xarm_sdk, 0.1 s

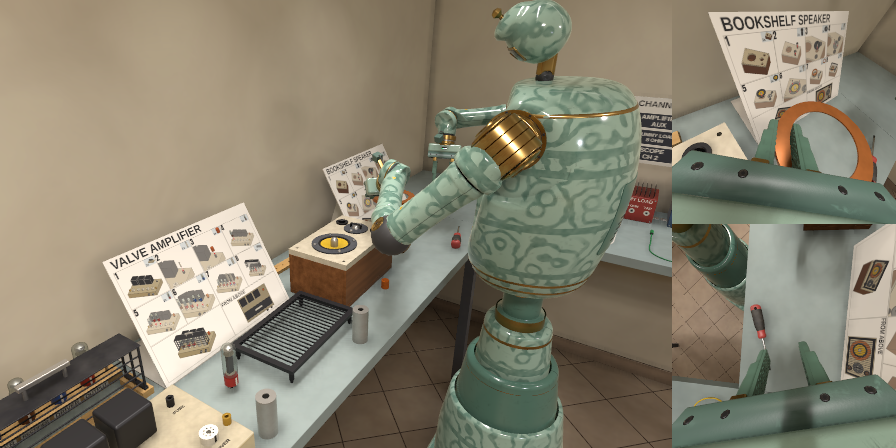R 397 -395 207, -10 33 -94, 96 29 0, 41. L 501 -104 214, 58 -59 -56, -71 -70 0, 19. Base. Camera -178 1168 735, 50 -77 -40, -84 -55 0
right.set_servo_cartesian([397.3, -394.6, 207.1, -179.7, -20.0, 106.8])
right.set_gripper_position(316)
left.set_servo_cartesian([501.3, -104.1, 214.4, 179.7, -55.6, -45.1])
left.set_gripper_position(145)
base.move(0.0, 0.0, 0.0)

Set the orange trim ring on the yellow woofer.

right.set_servo_cartesian([397.3, -394.9, 207.0, -179.7, -20.0, 106.8])
left.set_servo_cartesian([501.2, -104.5, 214.5, 179.6, -55.6, -45.0])
left.set_gripper_position(99)
base.move(-0.9, 54.7, 0.1)
